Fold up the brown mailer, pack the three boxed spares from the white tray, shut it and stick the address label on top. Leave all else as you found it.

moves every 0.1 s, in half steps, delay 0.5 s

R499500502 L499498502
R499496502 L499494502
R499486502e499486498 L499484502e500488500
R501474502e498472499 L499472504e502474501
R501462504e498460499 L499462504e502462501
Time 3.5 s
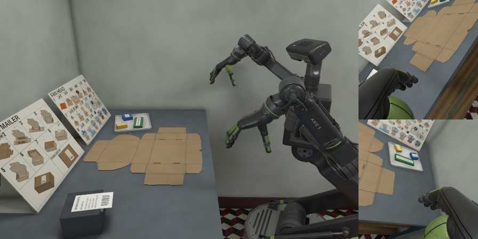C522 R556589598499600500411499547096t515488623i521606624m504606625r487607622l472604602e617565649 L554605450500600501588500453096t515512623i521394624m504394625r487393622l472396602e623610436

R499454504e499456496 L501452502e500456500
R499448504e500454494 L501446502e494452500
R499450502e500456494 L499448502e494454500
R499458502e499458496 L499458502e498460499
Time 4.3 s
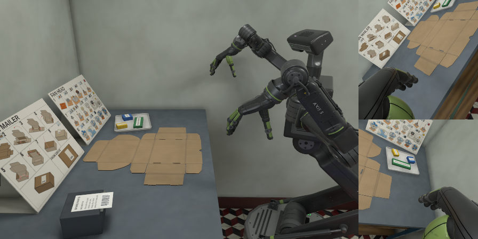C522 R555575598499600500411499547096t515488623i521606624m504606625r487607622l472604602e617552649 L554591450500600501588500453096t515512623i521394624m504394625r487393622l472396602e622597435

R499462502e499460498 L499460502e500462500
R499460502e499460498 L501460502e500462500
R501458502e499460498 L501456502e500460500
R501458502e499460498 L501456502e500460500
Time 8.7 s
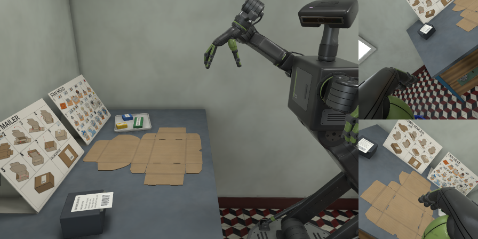C522 R542553516505600492400505505096t515488623i521606624m504606625r487607622l472604602e574529591 L601567383500600501600500494096t515512623i521394624m504394625r487393622l472396602e670572399

R532496453444508447500e478556512
R532482455442510440500e478564510
R528464460439514431500e481574515
R519448470435516421500e484576514
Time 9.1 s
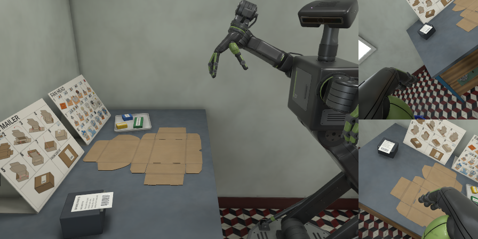C522 R548556506527590466404529500096t515488623i521606624m504606625r487607622l472604602e570536593 L601567384500600501600500494096t515512623i521394624m504394625r487393622l472396602e670572399

R504432487433518412500e488584520
R484422506434520402500e491592516
R459416528434518394500e498596516
R431418551435518386500e505600518
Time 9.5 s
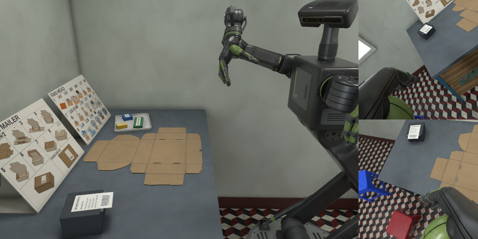C522 R556551494555547431426566485096t515488623i521606624m504606625r487607622l472604602e566550597 L601567384500600501600500494096t515512623i521394624m504394625r487393622l472396602e670572399

R401430578435516378500e513600520
R375454604434512373500e521602521
R353486629431508370500e530606519
R340526648428502367500e539606517
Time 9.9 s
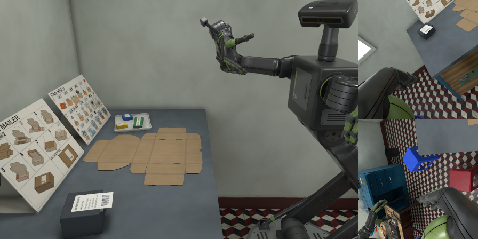C522 R552532494549467419480586453096t515488623i521606624m504606625r487607622l472604602e564569601 L601567384500600501600500494096t515512623i521394624m504394625r487393622l472396602e670572399

R338572662426498367500
R343616672421496367500
R353648666414494370500
R369654640416496378500
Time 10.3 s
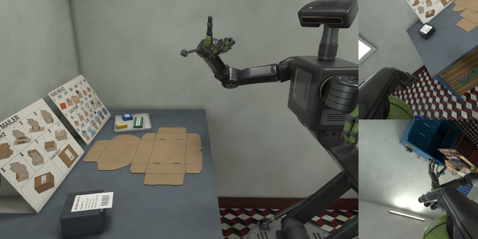C522 R523519516479416450540540417096t515488623i521606624m504606625r487607622l472604602e569591606 L601567384500600501600500494096t515512623i521394624m504394625r487393622l472396602e670572399

R386640603430504395500
R399626577447512408500
R415620563461516416500e485490485
R436618559470518421500
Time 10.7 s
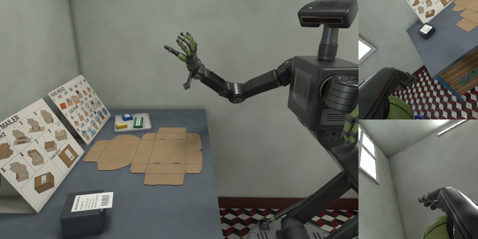C522 R486544553410459488535444425096t515488623i521606624m504606625r487607622l472604602e580611610 L601567384500600501600500494096t515512623i521394624m504394625r487393622l472396602e670572399

R456616552473516426500
R475612543473516428500
R495606534474514430500
R509596526475512435500
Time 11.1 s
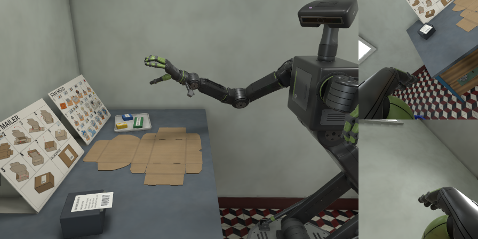C522 R463577573404528498476413458096t515488623i521606624m504606625r487607622l472604602e580613608 L600567383500600501600500494096t515512623i521394624m504394625r487393622l472396602e670572399

R521586521476512437500
R530576513479510442500
R536566506480508446500
R539554503481508451500
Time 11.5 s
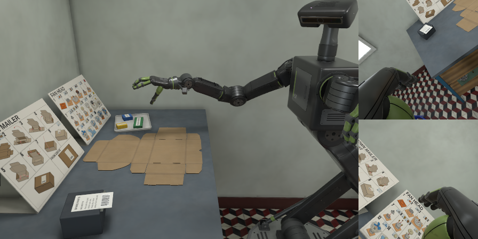C522 R458604582433574497428434480096t515488623i521606624m504606625r487607622l472604602e577609607 L600567384500600501600500494096t515512623i521394624m504394625r487393622l472396602e670572399

R541542503484506454500
R540534507489504459500
R535524514497504466500e493478504
R531518530506504473500
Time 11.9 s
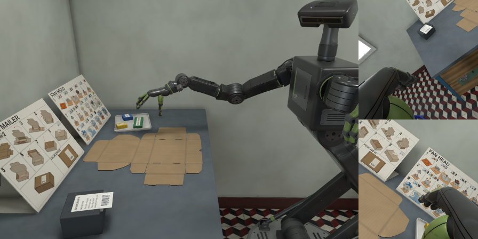C522 R465623584471594486405470495096t515488623i521606624m504606625r487607622l472604602e574606605 L600567384500600501600500494096t515512623i521394624m504394625r487393622l472396602e670572399

R523510550517504478500
R517504559521504483500
R511498551520502489500
R507498535514502494500
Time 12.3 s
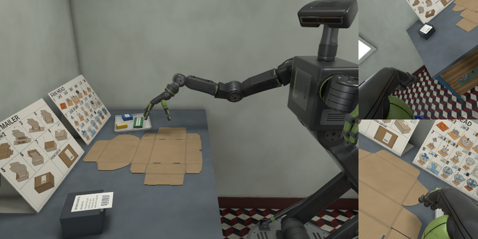C522 R475631585500598478400500500096t515488623i521606624m504606625r487607622l472604602e572602604 L600567384500600501600500494096t515512623i521394624m504394625r487393622l472396602e670572399

R503498518
R502498507502500501500
hold
hold
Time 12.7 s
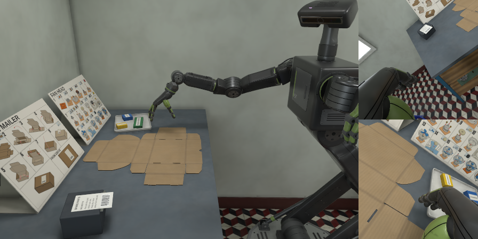C522 R479633596513599491401513504096t515488623i521606624m504606625r487607622l472604602e571597606 L600567384500600501600500494096t515512623i521394624m504394625r487393622l472396602e670572399

hold
hold
hold
R501498502
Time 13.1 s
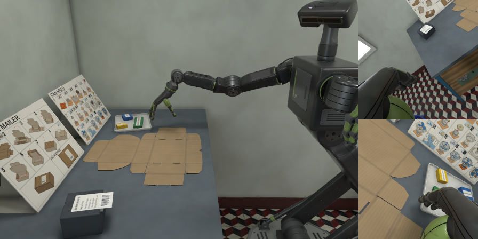C522 R479633598514599494401514505096t515488623i521606624m504606625r487607622l472604602e571596607 L600567384500600501600500494096t515512623i521394624m504394625r487393622l472396602e670572399

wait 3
Lt500504499i500495498m500498499
Lt498512494i500491495m500491495r500495497l500498498
R501498502 Lt501519489i500480487m500483489r500487492l499491494
Lt502519486i500480485m500482487r500483489l499487490
Lt500513489r500483487l497481483
Lt500507494i500493493m500491493
Lt497502497m500495496r500493494l499493492
Ll500497496
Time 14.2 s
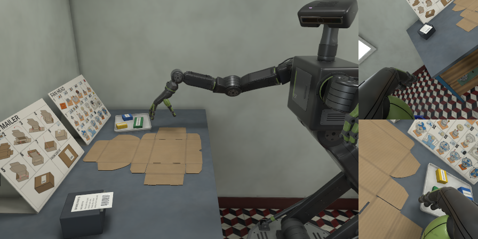C522 R479633598514599494401514505096t515488623i521606624m504606625r487607622l472604602e571596607 L600567384500600501600500494096t514520620i521389622m504388622r487390620l472395602e670572399

Lt499500499
Rt500496499i500505498m500502499r500501500 Lt502500500
Rt500488495i500513493m500509495r500505497l500502499
Rt499482489i500517489m500513491r500514492l499509494
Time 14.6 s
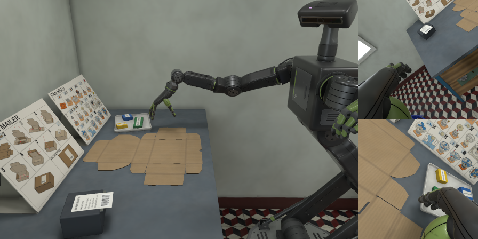C522 R479633598514599494401514505096t515488623i521606624m504606625r487607622l472604602e571596607 L600567384500600501600500494096t515536607i521371608m504371610r487372606l469377586e670572399

Rt501481486i500519485m500520485r500516489l499513490
Rt504486488r500517487l498517484
Rt501493493m500510492
Rt499498497m500504497r500507494
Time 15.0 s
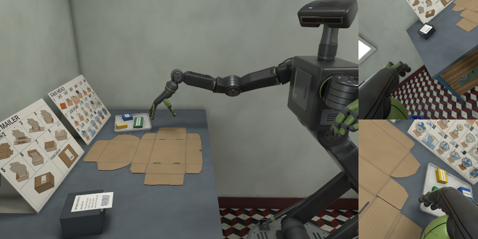C522 R479633598514599494401514505096t515486622i521608623m504608625r487607622l472604602e571596607 L600567384500600501600500494096t515536607i521370607m504370608r487369605l470376585e670572399

Ri500501499l499504495
L493500509t500496505i500508507m500507507r500507506l502507507
L465512534t500488510i500513510m500512510r500512510l502511511e508484502
L438524557501500498500t500488509i500514510m500513510r500512510l501512511e500476500
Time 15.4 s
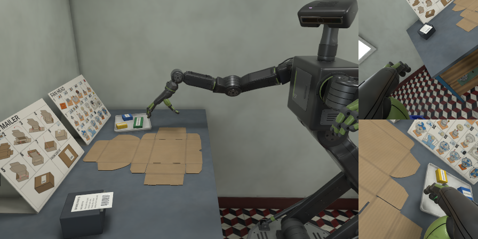C522 R479633598514599494401514505096t517465608i521628609m504628610r487626609l470620590e571596607 L600567384500600501600500494096t515536607i521370607m504370608r487369605l470376585e670572399

L426528569501500496500t500490506i500514509m500514509r500513509l500511509e482484491
L424528570t500494503i500512508m500513508r500513508e463490483
L425528568501500498500i500507504m500506503r500506503e457490482
L426526569t500497502i500505503m500505503r500506503e447488481
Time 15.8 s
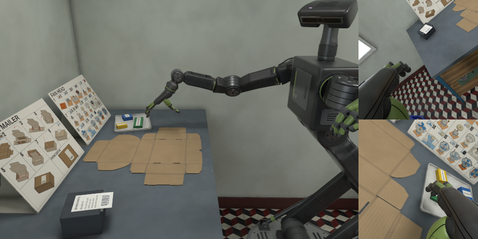C522 R479633598514599494401514505096t515464606i521630607m504630608r487631605l469624584e571596607 L597568386500600501600500494096t515532611i521377613m504375614r487375610l472384593e671571399

L426526569t500495503m500503501e437492480
L426526569502500501500t500492504
L426528569502500499500t500493502i500506502m500504501
L427528567501500498500t500499501i500501500m500501500
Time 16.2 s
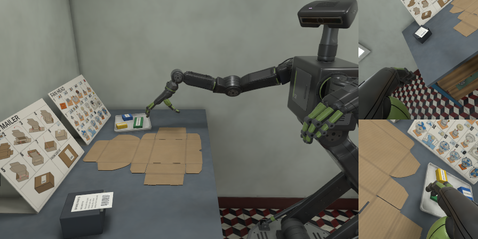C522 R479633598514599494401514505096t515464606i521630607m504630608r487631605l469624584e571596607 L582574399502600501600498494096t515521618i521391622m504390624r487389620l472395602e664568396

L427526567501500498500t500496501i500501500m500501500
L426524569t500499501i500497499m500498500
L426526569500500500500
L429526567501500498500t500501500m500499500
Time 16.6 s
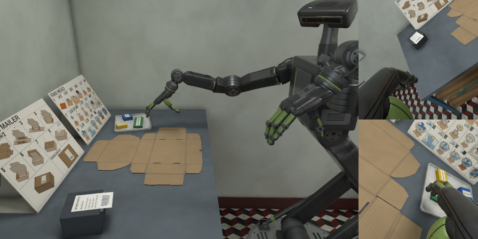C522 R479633598514599494401514505096t515464606i521630607m504630608r487631605l469624584e571596607 L565580414504600502600496494096t515515622i521394624m504394625r487393622l472395602e648566392

L429526567
L426526569502500501500
L426526569502500499500
L426526569501500498500
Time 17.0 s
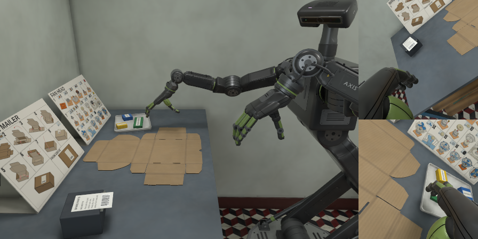C522 R479633598514599494401514505096t515464606i521630607m504630608r487631605l469624584e571596607 L548587428506600502600494494096t515512623i521395624m504394626r487393622l472395602e626568391

L426526569e412514546
L429526567500500500500e419510550
L429524567501500498500e422512557
L427526567e427512560
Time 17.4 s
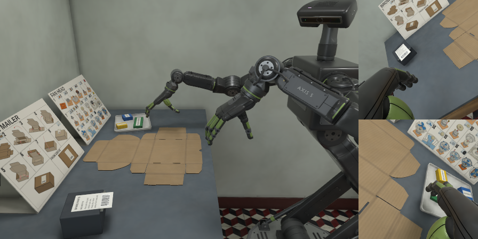C522 R479633598514599494401514505096t515464606i521630607m504630608r487631605l469624584e571596607 L531593443508600503599492494096t515512623i521394624m504394625r487393622l472395602e604573397

L426526569502500499500
R504498501 L427526567
L427526567500500500500
L427528567500500500500
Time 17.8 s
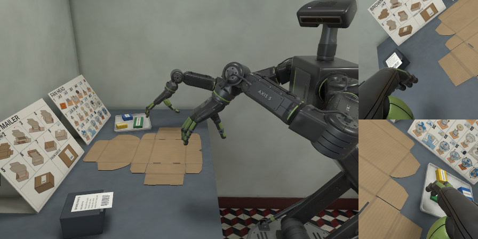C522 R479633598514599494401514505096t515464606i521630607m504630608r487631605l469624584e571596607 L514600457511599503599490494096t515512623i521394624m504394625r487393622l472395602e585576408

L428530565501500498500
L429538559
L436556548
L449576533502500501500
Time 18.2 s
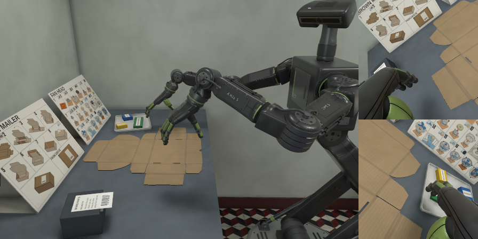C522 R479633598513599494401514505096t515464606i521630607m504630608r487631605l469624584e571597607 L498606472513599504599487494096t515512623i521394624m504394625r487393622l472395602e570578424

L462590516
L474586503
L488552497
L499516496
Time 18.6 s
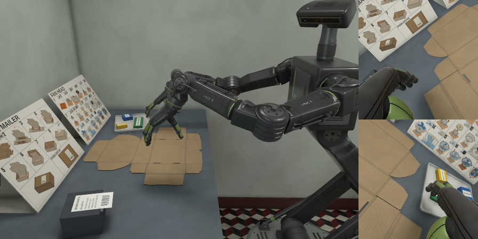C522 R479633599514599494401514505096t515464606i521630607m504630608r487631605l469624584e571597607 L481615486515599504599486494096t515512623i521394624m504394625r487393622l472395602e560579443

hold
hold
hold
hold
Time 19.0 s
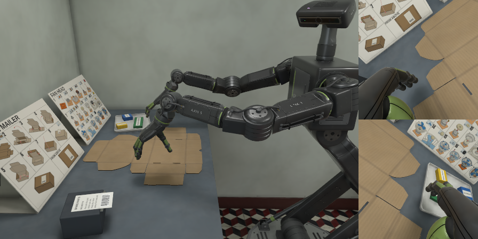C522 R479633599514599494401514505096t515464606i521630607m504630608r487631605l469624584e571597607 L473633489515599504599485493096t515512623i521394624m504394625r487393622l472395602e559586451

L503496497
hold
hold
R504500499t500501501i500499501m500499501r500499501l501499502 L502500499
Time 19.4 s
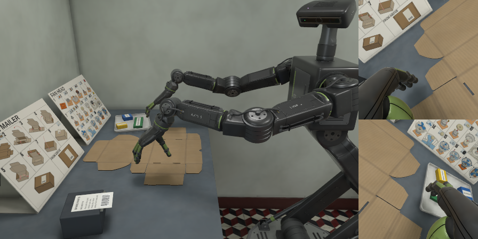C522 R479633599514599494401514505096t515464606i521630607m504630608r487631605l469624584e571597607 L473634489514599505599486494096t515512623i521394624m504394625r487393622l472395602e559586450

R504520501t500508508i500488510m500488510r500488510l502489511 L503518497e499502504
R504542501t500512510 L502540494
R506552502i500487509m500488509r500487509l501491509 L498550491
R506548502t500508505i500487509m500487508r500487508l501491508 L500552492
R504528501i500488507m500488507r500488507l501490507 L502542494
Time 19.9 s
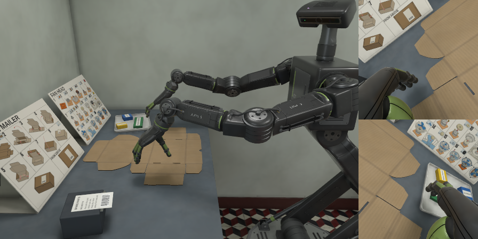C522 R479633599514599494401514505096t515464606i521630607m504630608r487631605l470624584e571597607 L473634488514599505599486494096t515512623i521394624m504394625r487393622l472395602e559586450

Rt500504502i500493504m500495503r500496503l500496503 L502532499
Rt500504502i500495502m500496502r500496502l500497502 L504526501
R504498499t500506503r500498501 L504526499
R504510499t500504503i500501500m500499500 L502516499
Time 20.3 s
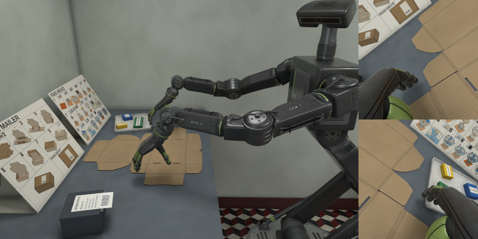C522 R480643599514599494401514505096t515476616i521615619m504615620r487615617l471612597e573601607 L473644487515599504599486494096t515512623i521394624m504394625r487393622l472395602e560590451

R502522501t500506501i500496501m500496501
R500530500t499500500i500501500m500499500 Lm500498500
R501528496t500506502i500499500 L506510500
R514516487t500502502i500503499 L519508505
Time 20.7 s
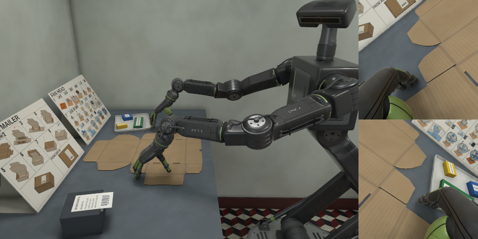C522 R480645599514599494401514505096t515482620i521605625m504607625r487608621l472605602e573602607 L473650487514599505599487493096t515512623i521394624m504395625r487393622l472395602e560593452

R526508480t500502501m501502500 L530508511m501497501
R521508485 L524508511
Rm502498502
R507506498 Lm502506502
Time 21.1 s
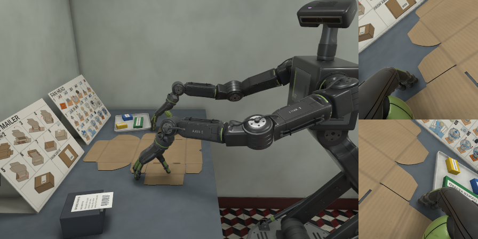C522 R480650599513599494401513505096t515486622i521604625m504604625r487607622l472605602e573603605 L472651487512599504599488494096t515512623i521394624m504396625r487393622l472395602e560593452

Rm502496502 Lm503507502
Rm502495502 Lm503508502
Lm503509502 B499500500
Rm502494502 Lm503510502 B490500500
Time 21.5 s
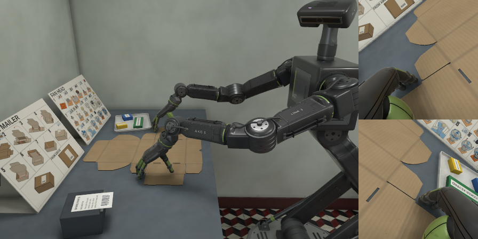C522 R482650597512599494401512505096t515488623i521606624m503609624r487607622l472605602e576607607 L476651488512599504599488494096t515512623i521394624m503388624r487393622l472395602e561595449

L510506503m502511503 B475500500
Rm502492502 Lm502512503 B463500500
Rm501489502 Lm501514503 B461500500
Rm500488502 B468500500
Rm500492501 Lm499508501 B483500500
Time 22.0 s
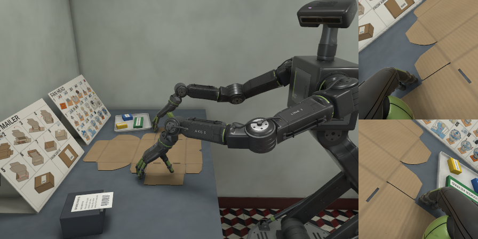C522 R483650597511599495401511506096t515488623i521606624m503610625r487607622l472605602e578607608 L476651488512599504599488494096t515512623i521394624m504388624r487393622l472395602e563594449

Lm499504501
Rm499497500 Lm499501500
Rm499502500 Lm499497500
Rm499508500 Lm499490500
